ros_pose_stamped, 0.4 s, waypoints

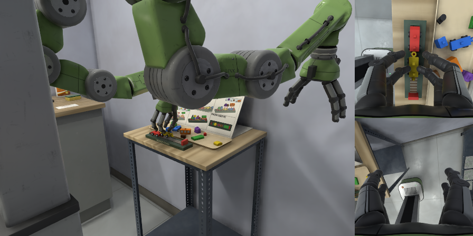R 592 -288 205, 14 9 -99, -19 -97 -12, 126, tips 18 -74 147, 18 74 147, -18 74 147, -18 -74 147. L 465 247 58, 0 26 -97, 100 1 0, 34, tips 18 25 147, 18 -25 147, -18 -14 144, -18 14 144. Base. Camera -179 -492 389, 67 68 -28, 70 -71 -4
right_pose: {position: {x: 0.5920, y: -0.2885, z: 0.2045}, orientation: {x: -0.992, y: 0.100, z: -0.063, w: 0.052}}
right_gripper: {position: 0.1261}
right_thumb: {thumb_x: 0.0184, thumb_y: -0.0738, thumb_z: 0.1467}
right_index: {index_x: 0.0184, index_y: 0.0736, index_z: 0.1467}
right_middle: {middle_x: -0.0184, middle_y: 0.0736, middle_z: 0.1467}
right_ring: {ring_x: -0.0184, ring_y: -0.0736, ring_z: 0.1467}
left_pose: {position: {x: 0.4654, y: 0.2467, z: 0.0581}, orientation: {x: -0.698, y: -0.704, z: -0.094, w: 0.091}}
left_gripper: {position: 0.0343}
left_thumb: {thumb_x: 0.0184, thumb_y: 0.0251, thumb_z: 0.1466}
left_index: {index_x: 0.0184, index_y: -0.0252, index_z: 0.1467}
left_middle: {middle_x: -0.0184, middle_y: -0.0138, middle_z: 0.1442}
left_ring: {ring_x: -0.0184, ring_y: 0.0142, ring_z: 0.1443}
base: {forward: 0.0000, left: 0.0000, turn_left: 0.000}

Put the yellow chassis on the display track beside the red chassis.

right_pose: {position: {x: 0.5919, y: -0.2885, z: 0.2047}, orientation: {x: -0.992, y: 0.100, z: -0.063, w: 0.052}}
left_pose: {position: {x: 0.4649, y: 0.2461, z: 0.0545}, orientation: {x: -0.697, y: -0.705, z: -0.094, w: 0.091}}
left_index: {index_x: 0.0184, index_y: -0.0253, index_z: 0.1466}
left_middle: {middle_x: -0.0184, middle_y: -0.0012, middle_z: 0.1383}
left_ring: {ring_x: -0.0184, ring_y: 0.0022, ring_z: 0.1393}
base: {forward: -0.0001, left: 0.0001, turn_left: 0.000}
